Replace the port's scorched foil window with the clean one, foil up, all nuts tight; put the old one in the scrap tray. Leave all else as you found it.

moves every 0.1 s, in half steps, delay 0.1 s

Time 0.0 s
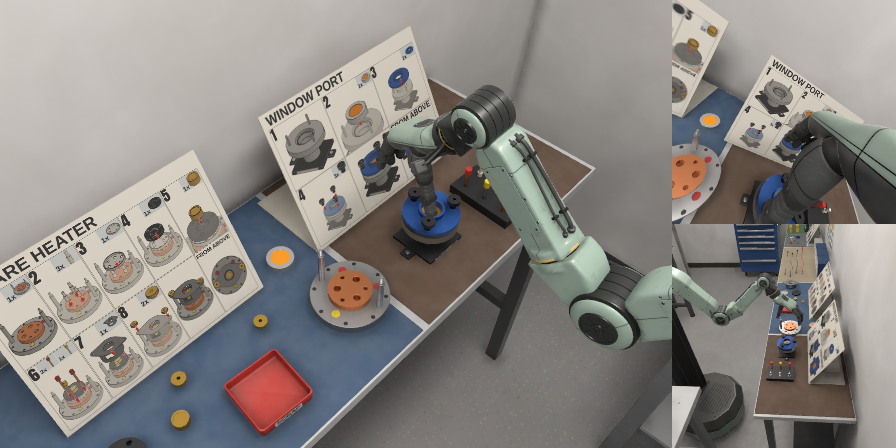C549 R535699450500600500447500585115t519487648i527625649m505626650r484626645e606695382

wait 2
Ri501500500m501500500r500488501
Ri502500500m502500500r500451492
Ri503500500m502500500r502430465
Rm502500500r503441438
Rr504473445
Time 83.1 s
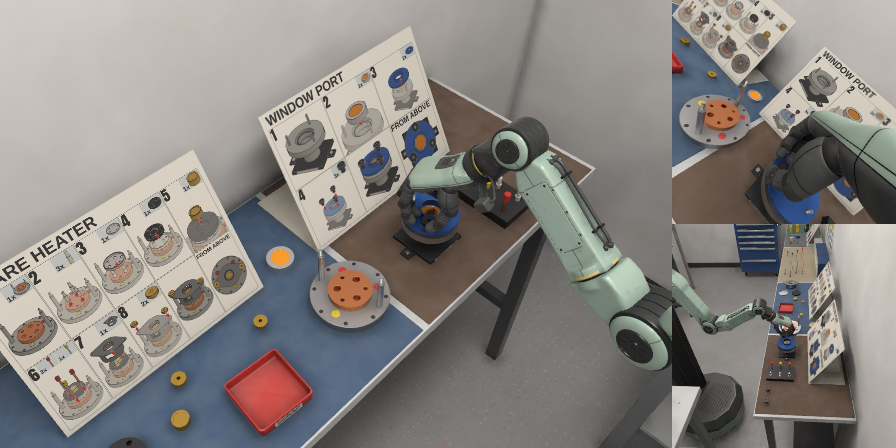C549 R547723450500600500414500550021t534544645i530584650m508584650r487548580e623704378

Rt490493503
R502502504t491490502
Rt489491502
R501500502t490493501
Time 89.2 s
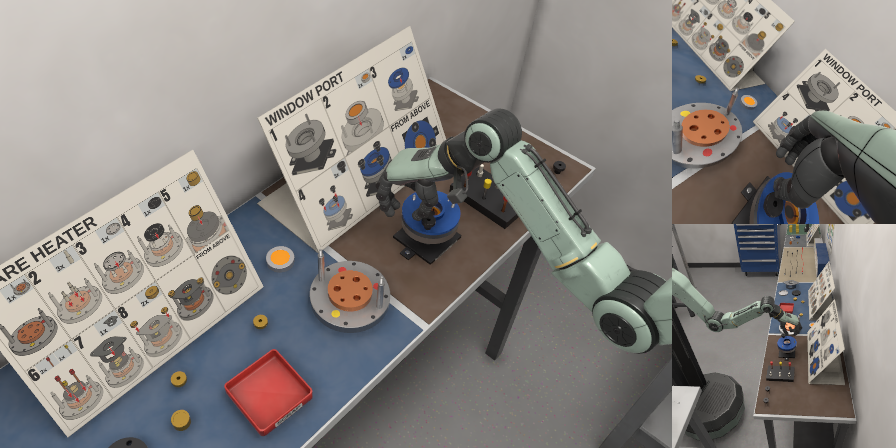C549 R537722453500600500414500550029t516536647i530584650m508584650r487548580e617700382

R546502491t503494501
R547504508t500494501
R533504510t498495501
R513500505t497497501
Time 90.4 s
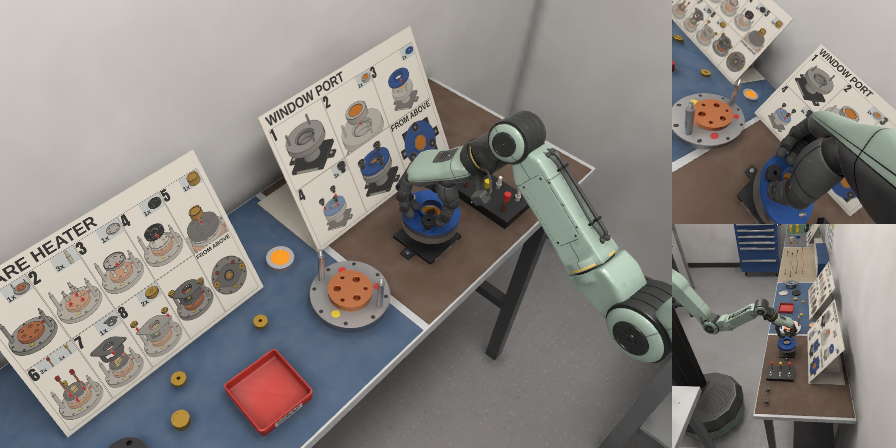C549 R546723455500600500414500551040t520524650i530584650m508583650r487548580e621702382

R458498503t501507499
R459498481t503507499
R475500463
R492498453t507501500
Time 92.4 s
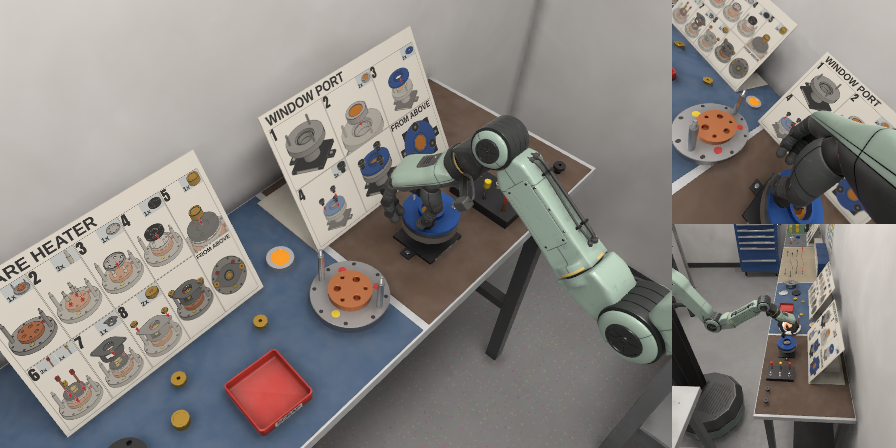C549 R540722449500600500414500551029t522536647i530584650m508583650r487548580e619702379

R537500510t497493501
Rt497498500
Rt498501500
hold
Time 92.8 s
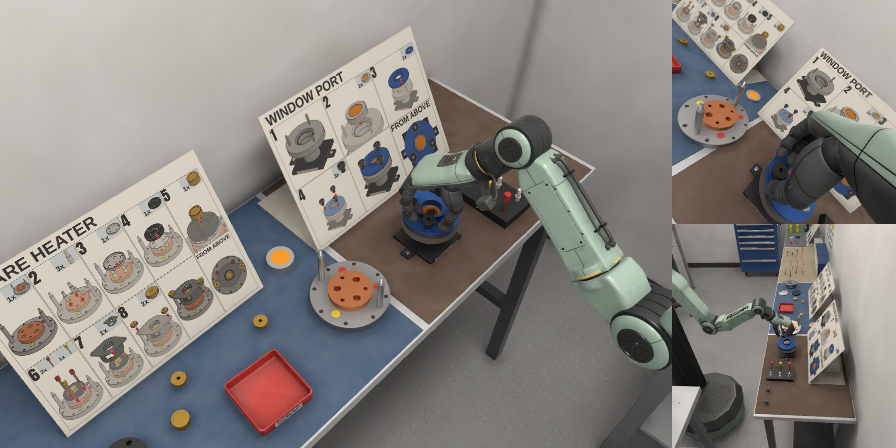C549 R548722450500600500414500551038t521526649i530584650m508583650r487548580e623704378

hold
hold
R503502501t500502500i500499500
R503504501t500506498i500497499m500498499r500500499
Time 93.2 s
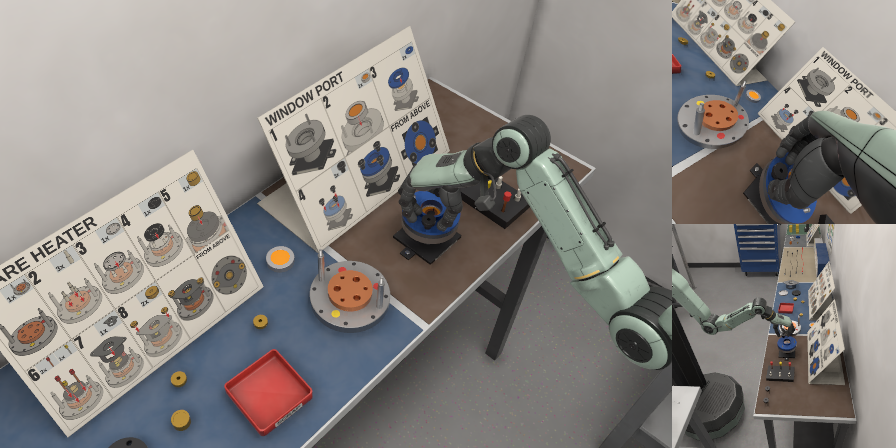C549 R547722450500600500414500551036t520528649i530584650m508583650r487548580e623704378

R499504498t500502500i500498500m500498500r500501500
Rt499504500i500496500m500495500
R500500500t499506500i500493500m500493500
Rt500504500i500495500m500495500
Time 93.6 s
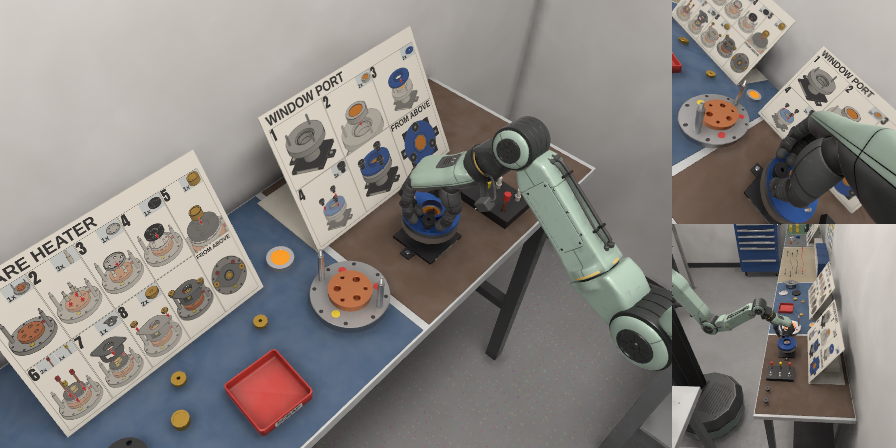C549 R547723450500600500414500551030t520532649i530581650m508581650r487549580e623704378

Rt500501500i500495500m500495500r500499500
Rt500501500i501500500m500499500
Rt501508498i500497499m500497499r500500497
Rt501515496i499495498m500495497r500500496
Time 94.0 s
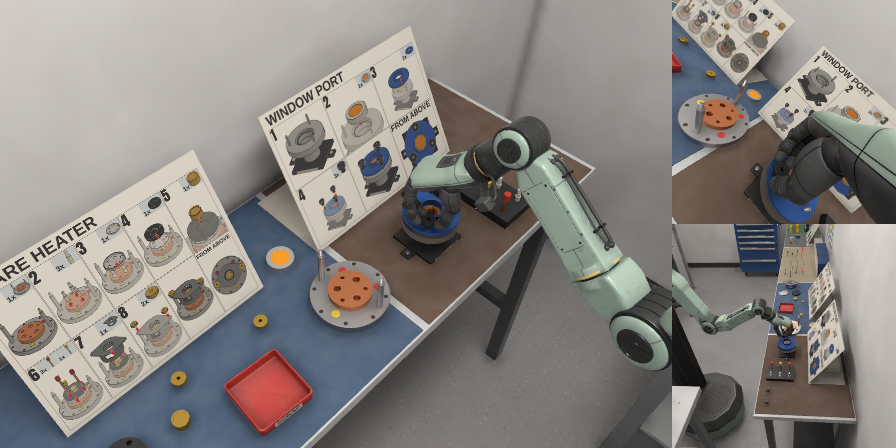C549 R548723450500600500414500551021t519535649i531575650m508575650r487548580e623704378

Rt502517495i499494498m500494497
Rt501517495i499493498m500493497r500500496
R499496503m500494498
R499494503500494500500r500500497
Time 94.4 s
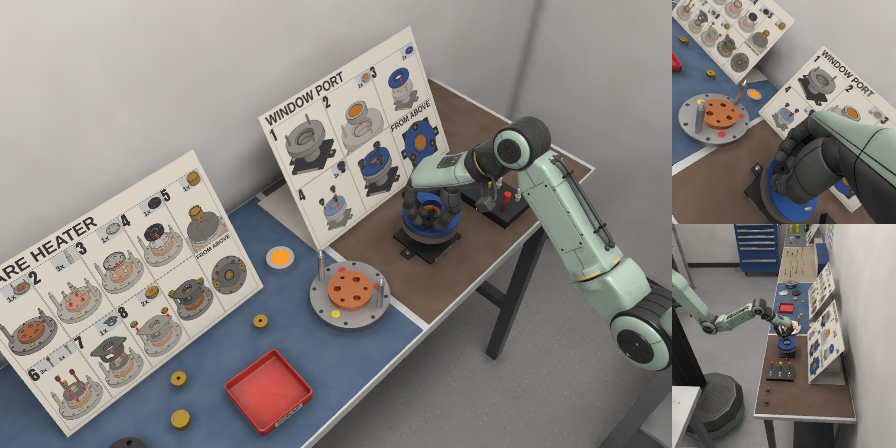C549 R548723450500600500414500551017t520537648i531573649m508573649r487549575e623704378

R498494501500468500500r500501497
R498496501500438500500r500501497
R499496503501422502500
R499496503501416502500r500501497
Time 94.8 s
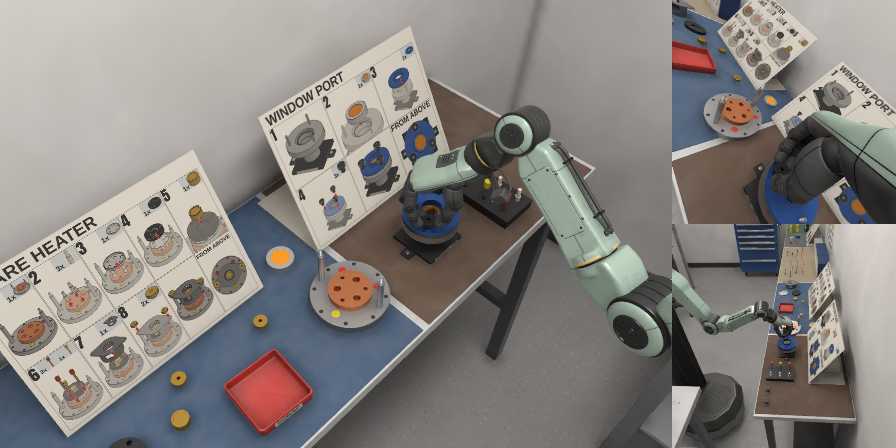C549 R548723450501600500402501522017t520537648i531573649m508573649r487550571e623702383

R498496501500414500500
R498494501498414501500
R498494501498414501500r500501498
R498496501498416501500
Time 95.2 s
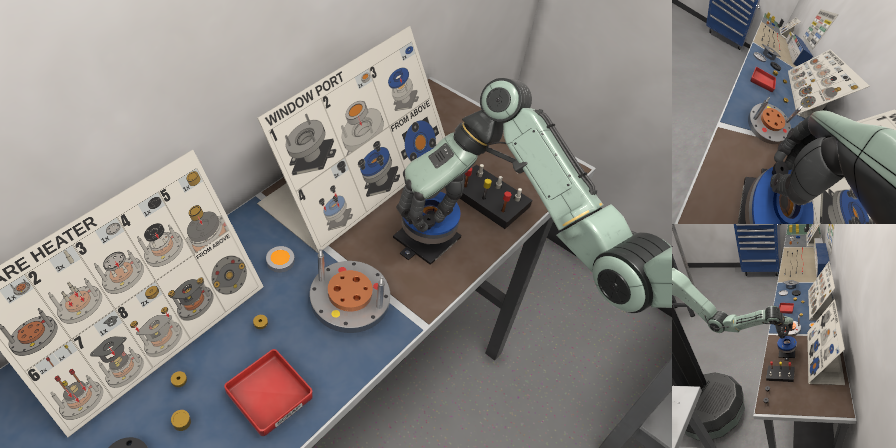C549 R548723450500600500409500459017t520537648i531573649m508573649r487550568e618693396

R498494501500430500500
R498492501500462500500
hold
hold
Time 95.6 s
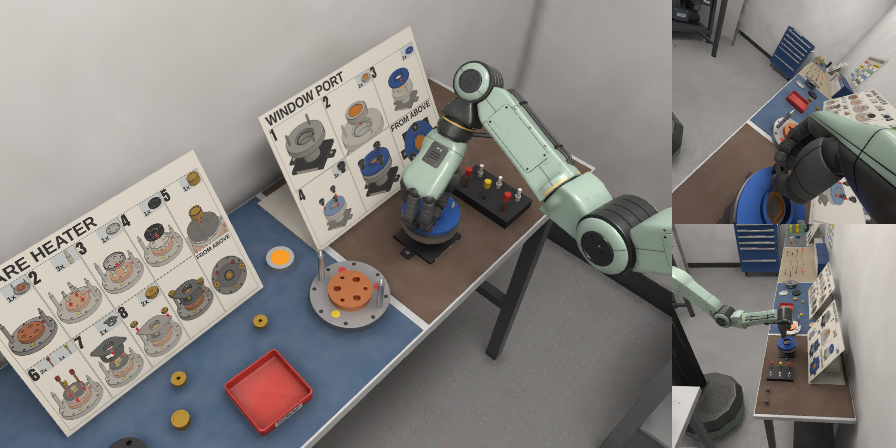C549 R548723450500600500432500426017t520537648i531574649m508573649r487551567e611681405

hold
R497496499t500509498i499496499m500496499
R497498499t500502500i500499500m500499500
R499500498t500499500i500501500m500501500
R500500500
Ri500501500m500501500
R500502500500504500500t500500499i500501500m500502500
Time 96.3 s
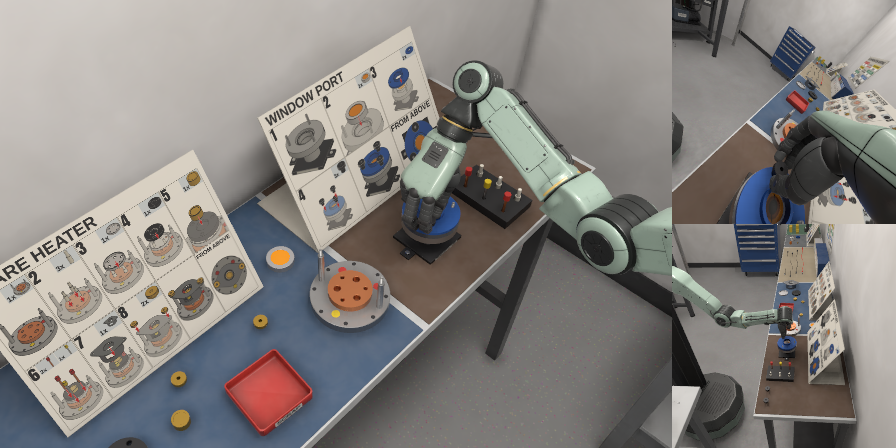C549 R548723450500600500432500426020t521535649i531575650m508574649r487551567e611681405

R500502500500534500500t500496500i500504500m500504500
R500500500500566500500t499494500i500506500m500506500r500498505
R501500497500582500500m500505500r500498506
R501500497500586500500t499498500r500500508
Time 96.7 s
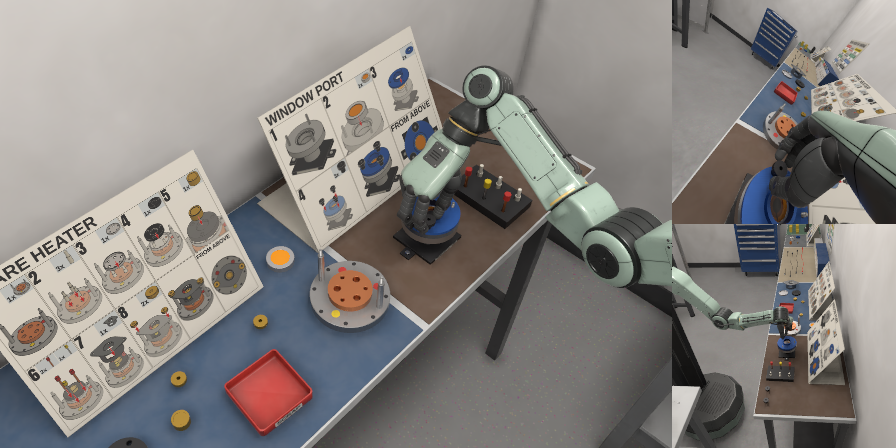C549 R547723450500600500416500446027t520532648i531579650m508578649r487551568e614687401

R502500499500586500500m500502500r500499507
R500502500501582502500i500501500r500499506
R500502500501580502500
R499500498502580499500r500500502
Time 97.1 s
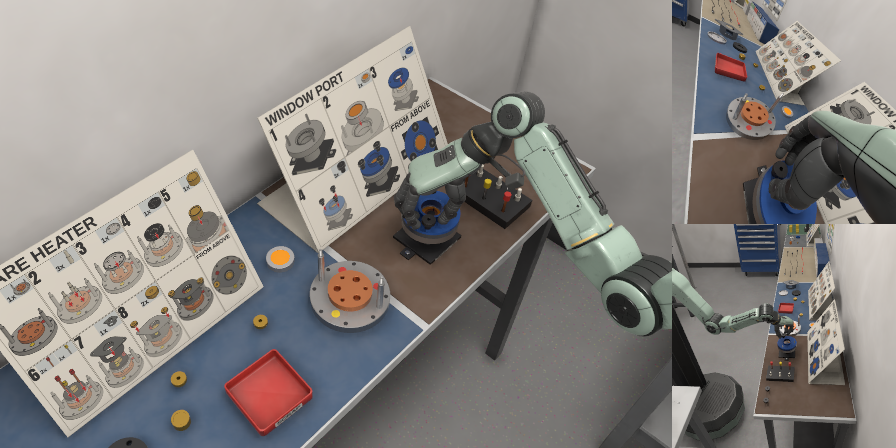C549 R548723450500600500400500507033t520530648i531582650m508582649r487549578e622699387

R499500498502578499500
R499500498502576499500
R500502500502576499500
R500502500502576499500
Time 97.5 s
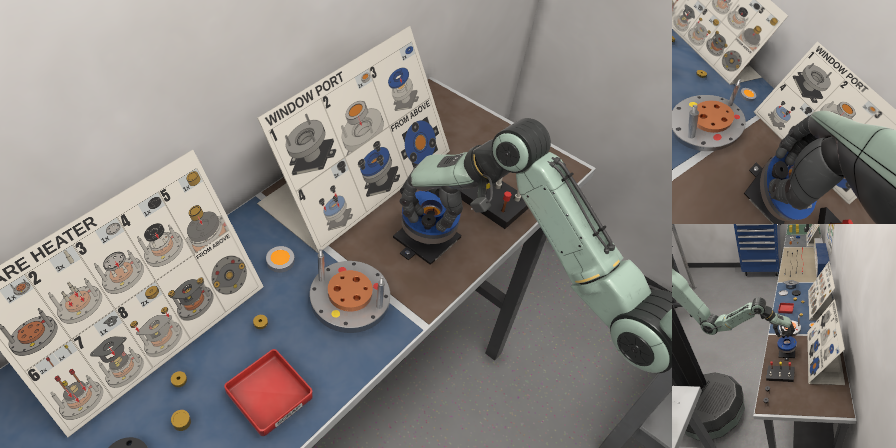C549 R548723450500600499422500562033t520530648i531582650m508582649r487549580e623705376

R500500500501576497500
R499500498501578497500
R497500499501578497500
R498500501501576497500
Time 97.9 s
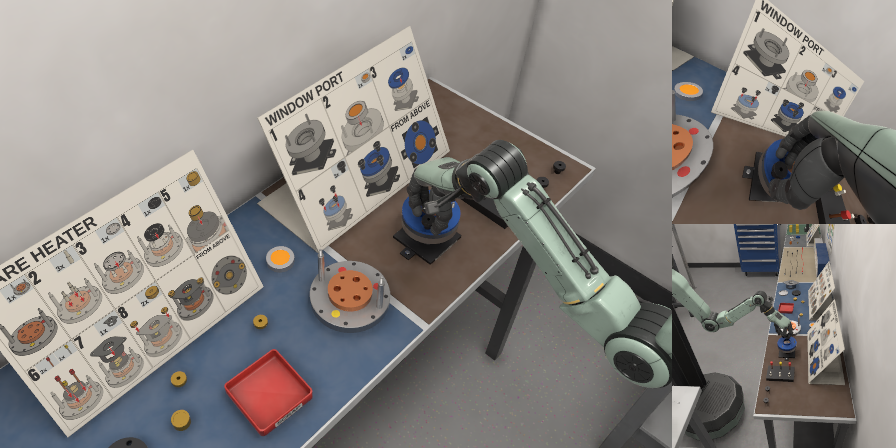C549 R548723450499600500469500595033t520530648i531582650m508582649r487549580e618705372

R500500500501550497500
hold
R500502500499502498500
R500500500m500499500
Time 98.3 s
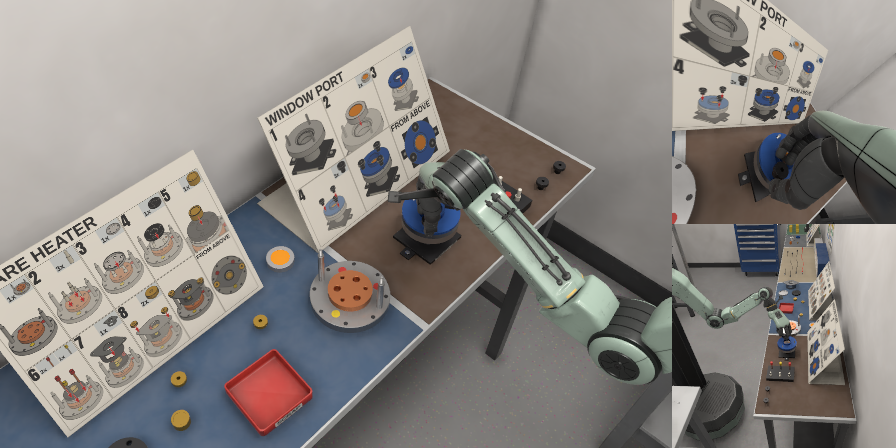C549 R548723450500600500506500600033t520530648i531582650m508582649r487549580e612702372

Rt500504500i500496500m500496500
Rt500508500i500493500m500492500
Rt500509500i500496500m500496500
Rt500503500i500496500m500495500
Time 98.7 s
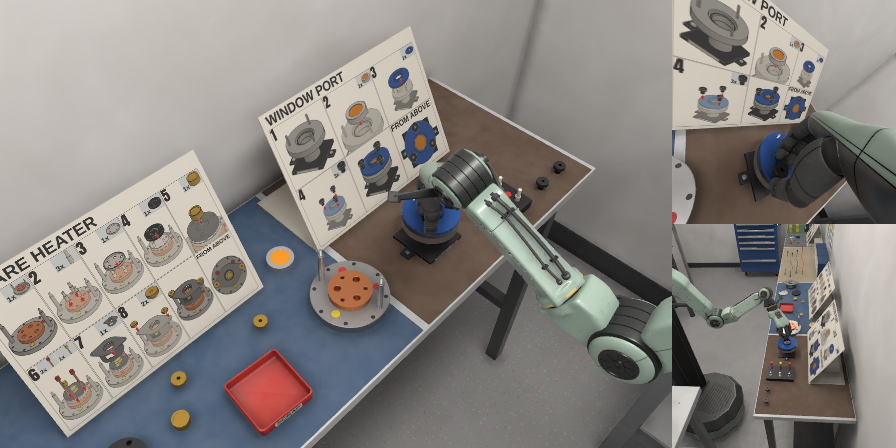C549 R548723450500600500506500600029t520532648i531580650m508580650r487549580e612702372

Rt500499500i499500500m499500500
Rt501506498i499497499m500497499r500500499
Rt501513497i499495499m500495498r500500496
Rt501514496i500494499m500494498
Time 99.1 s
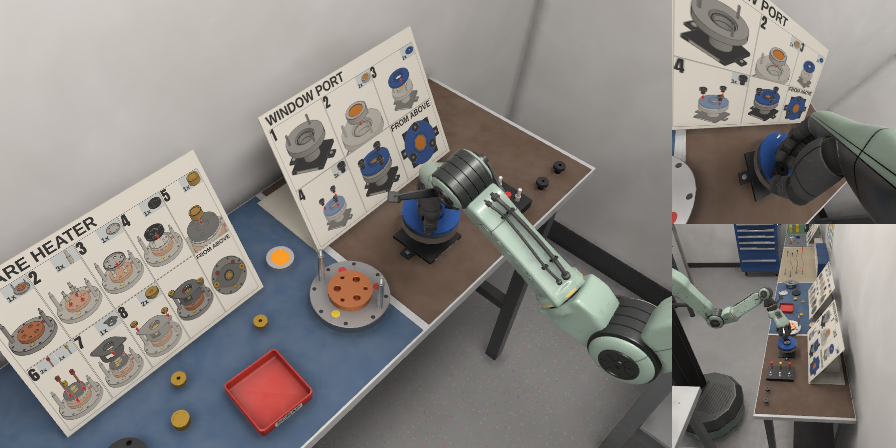C549 R548723450500600500506500600020t520536648i530575649m508575649r487549579e612702372

R500498500t501515496i500495499m499494498r500500496
R501496502500498500500t501515495i499495498m499493497r500500497
R501496502500470500500t501517495i499493498m500492497r500500497
R501496502500438500500m500492497r500501497
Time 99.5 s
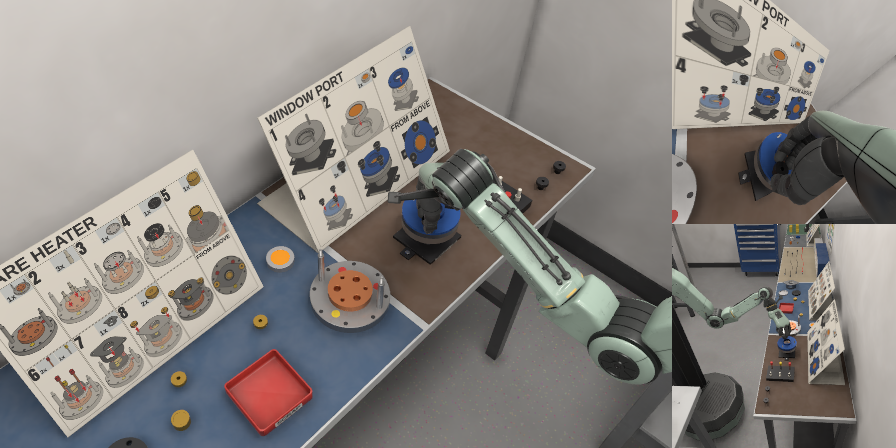C549 R548723450500600500502500600017t520537648i530573649m508574649r487549574e612702372

R501496502501424502500r500501497
R501496502501422502500r500501497
R501496502501422502500
R498496501499422503500r500501497
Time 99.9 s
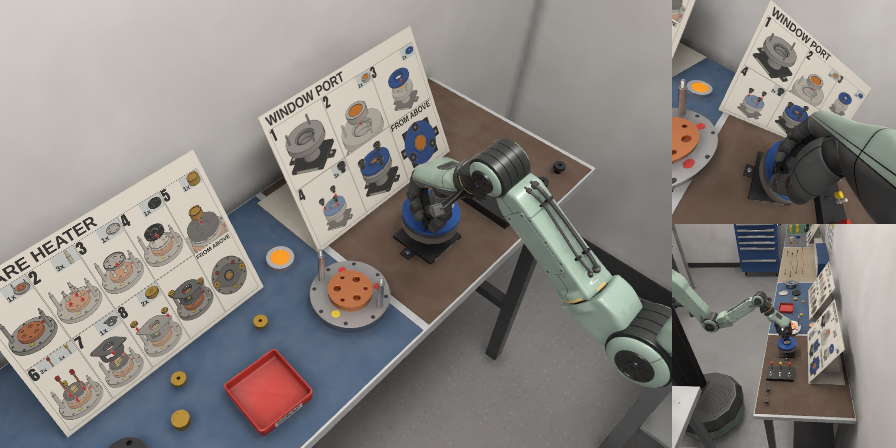C549 R548723450501600500449500586017t521537648i531573649m508573649r487550570e620705372

R499496503499422503500
R498496501499422503500
R498496501500420500500
R498496501500420500500
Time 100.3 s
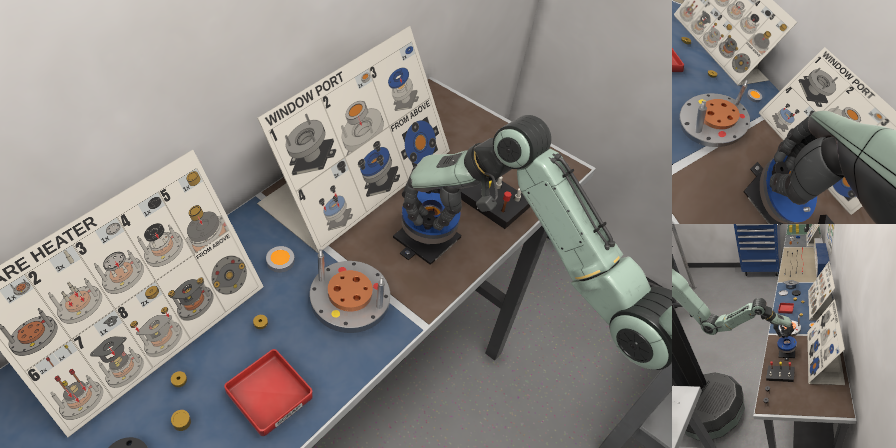C549 R548723450501600500410500543016t521537648i531573649m508573649r487551568e623704378

R498496501498420501500
R498496501498416501500
R498496501498414501500
R498496501498414501500
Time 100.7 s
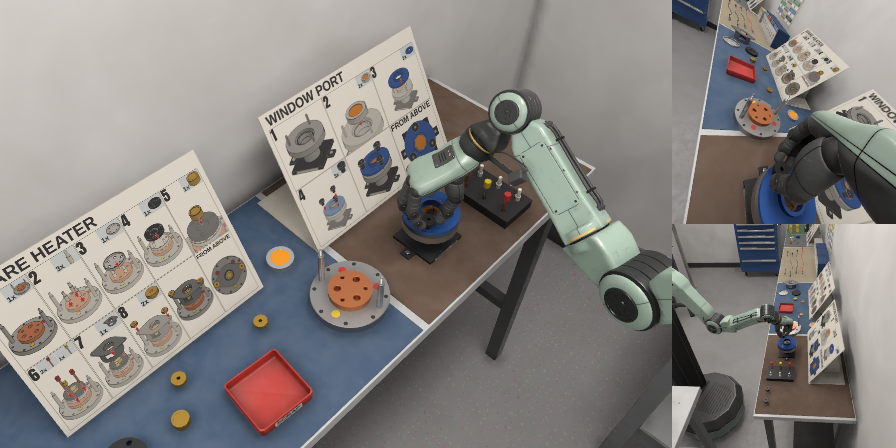C549 R548723450501600501402501482016t521537648i531573649m508573649r487551568e620697391

R498496501498414501500t498517495m500494498r500501500
R498496501498418501500
R500494500498444501500
hold
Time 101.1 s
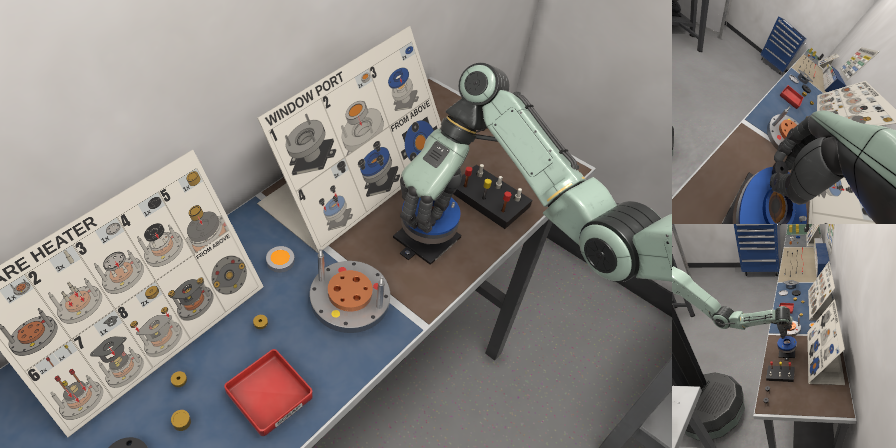C549 R548722450500600500429500429016t521538648i531573650m508573649r487552568e612684404

R497494499500496500500
hold
hold
hold
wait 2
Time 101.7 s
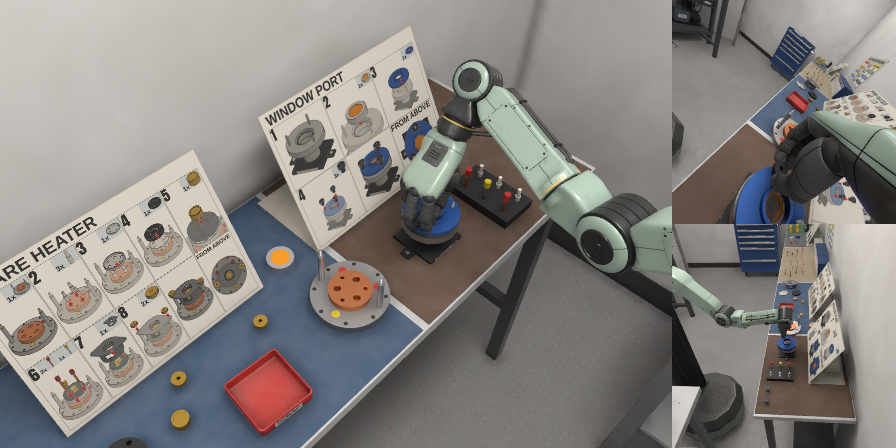C549 R548722450500600500432500426016t520538648i531574650m508573650r487552568e610681405

R498498496t499508498i499496499m500496499
R498502496t501500500i500500501m500499500
R497502499t500499500i500501500m500501500
hold
Rt499500500i500501500m500502500
R500502500500506500500i500502500m500502500
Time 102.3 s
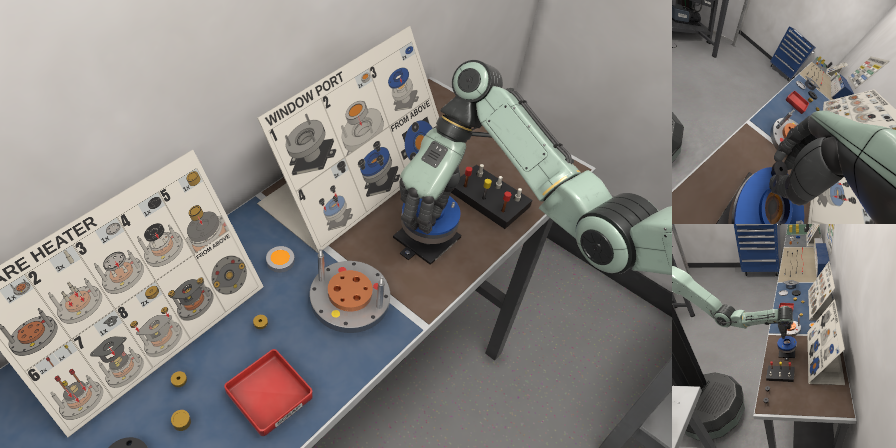C549 R548722450500600500432500426020t521535649i531575650m508574650r487552568e610681405

R502502499500534500500t499496500i500505500m500505500r500500501
R502502499500566500500t499494500i500506500m500507500r500498505
R502500499500580500500i500505500r500497508
R502498499500584500500t500498500r500497508
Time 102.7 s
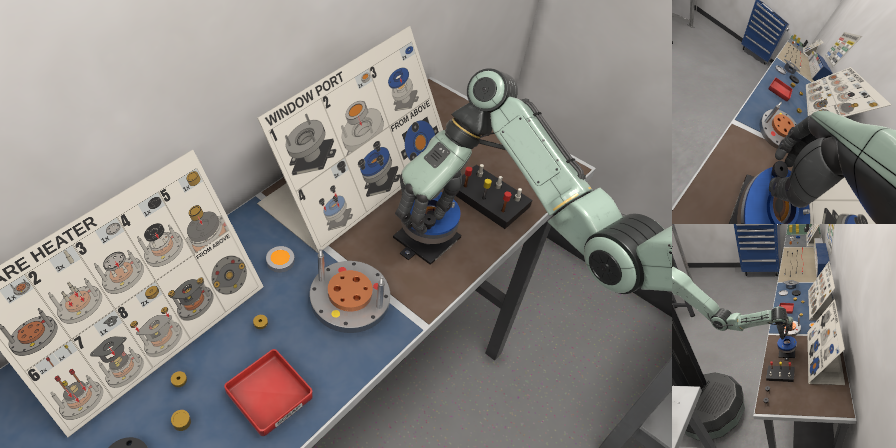C549 R547723450500600500416500446028t520532649i531579650m508579650r487551569e614687401

R500500500501586502500r500499506
R499502498501584502500t500501500r500500504
R499502498500580500500
R500500500502580499500
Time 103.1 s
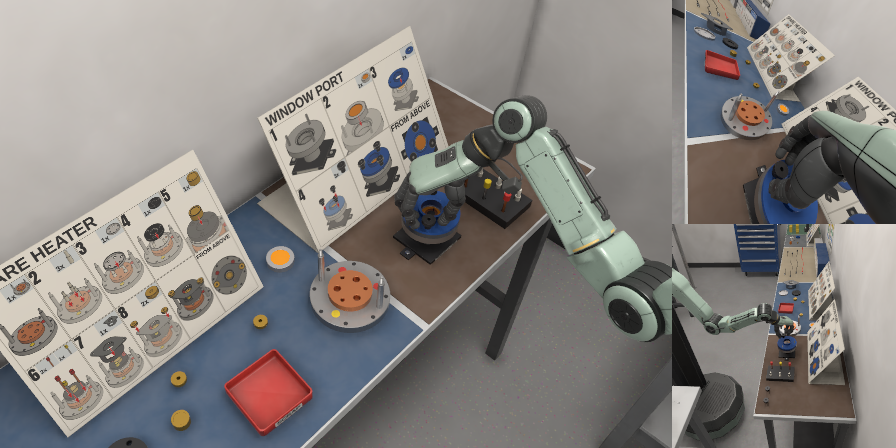C549 R548723450500600499401500515033t519530649i531582650m508582650r487548579e622699387

R500500500502578499500r500500501
R500500500502576499500
R500500500502576499500
R499500498502576499500
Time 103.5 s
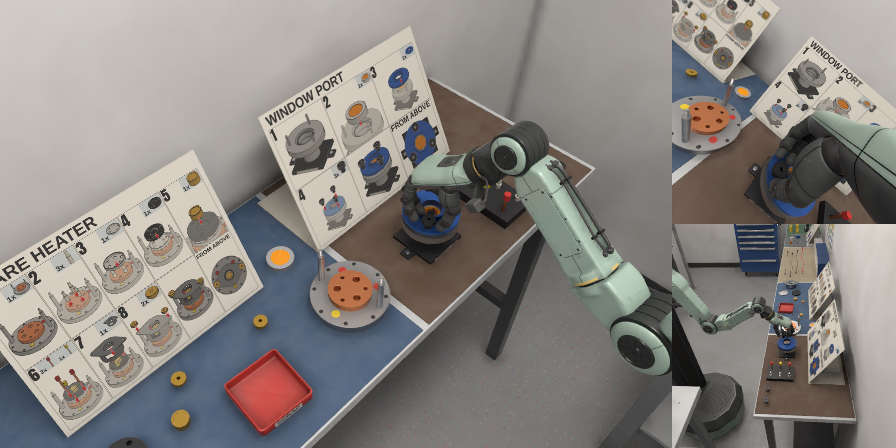C549 R548723450500600499426500568033t519530649i531582650m508582650r487549580e623705377

R499500498502576499500
R500502500501578497500
R498500501501580497500
R498500501501576497500
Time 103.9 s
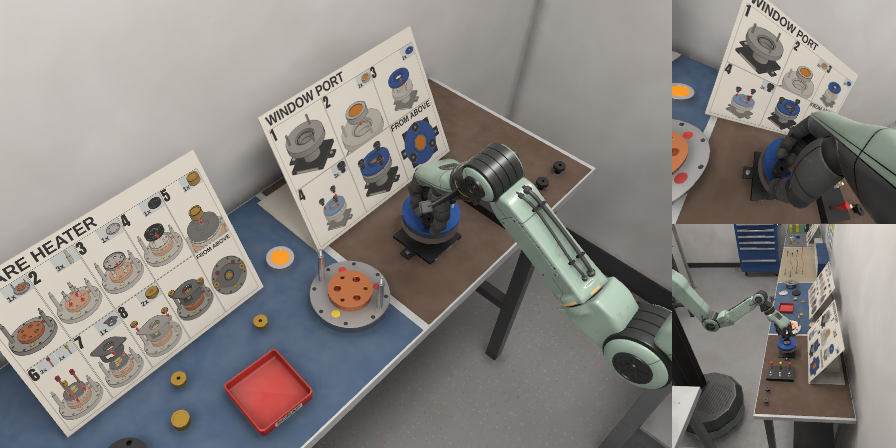C549 R548723450499600500477500597033t519530649i531582650m508582650r487549580e619705371

R497500499501548497500
R499500498501518497500
R502500499
Rt500502500i500499500m500498500
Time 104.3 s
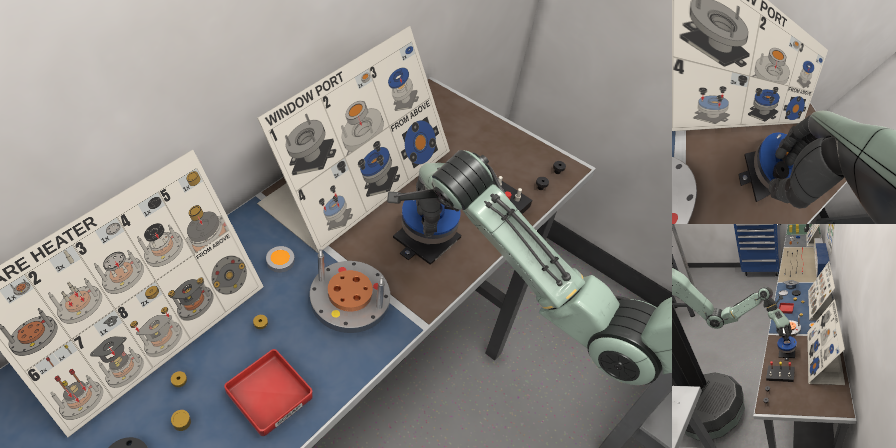C549 R548723450499600500506500600033t519530649i531582650m508582650r487549580e612702372

Rt500506500i500495500m500495500
Rm500495500
Rt500505500i500495500m500495500
Rt500500499i500495500m500495500
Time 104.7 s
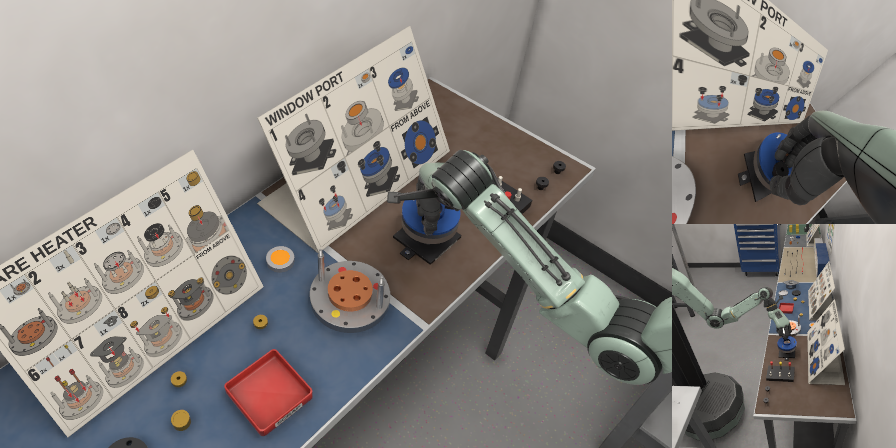C549 R548723450500600500506500600023t519535649i531577650m508578650r487549580e612702372

Rt500504499i499499500m500499499r500500499
Rt501510497i499497498m500497498r500500497
Rt502516496i499495498m500495497r500500496
Rt502517495i499494498m500494498
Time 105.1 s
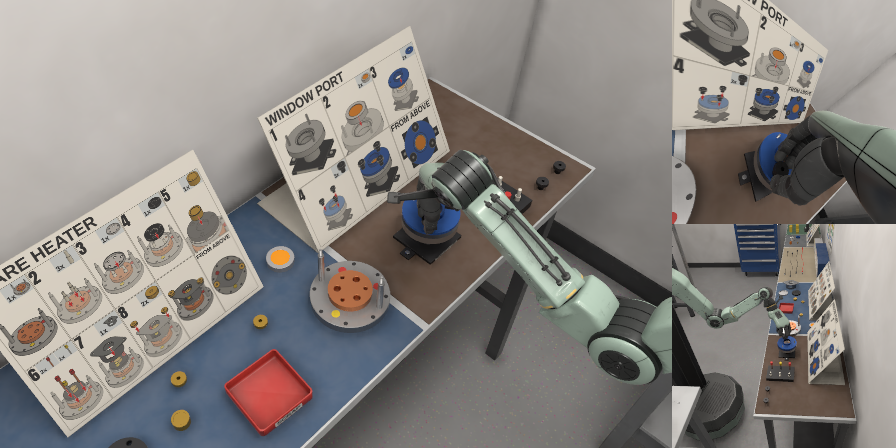C549 R548723450500600500506500600019t520537648i530574649m508575649r487549578e612702372

R501496502r500500497
R501494502500496500500i499493498m500494498r500500497
R499496503500470500500r500500497
R499496503500438500500r500501497
